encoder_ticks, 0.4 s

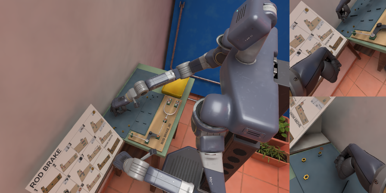R joints 14 41 -72 71 24 -38 32, 566 77 30, 12 24 -96, 86 46 22, 0, tips 21 44 80, 18 48 124, 6 43 75, -10 40 66, -22 39 60. L joints -66 -50 76 111 66 -60 -29, 362 338 66, -1 0 -100, -90 43 1, 0, tips 21 -44 80, 18 -47 124, 6 -44 74, -10 -40 66, -22 -39 60. Torso joints 658. Base. Camera 138 635 1005, 26 -59 -76, -92 -39 0
2210,2520,1231,2851,2316,1617,2406,0,21,44,80,18,48,124,6,43,75,-10,40,66,-22,39,60,1300,1475,2917,3308,2795,1362,1713,0,21,-44,80,18,-47,124,6,-44,74,-10,-40,66,-22,-39,60,658,0,0,2048

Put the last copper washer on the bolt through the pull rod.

2109,2609,1255,2823,2326,1407,2466,0,21,44,80,18,48,125,6,43,75,-10,40,66,-22,39,60,1300,1475,2917,3309,2795,1361,1713,0,21,-44,80,18,-48,125,6,-44,74,-10,-40,66,-22,-39,60,657,0,0,2048
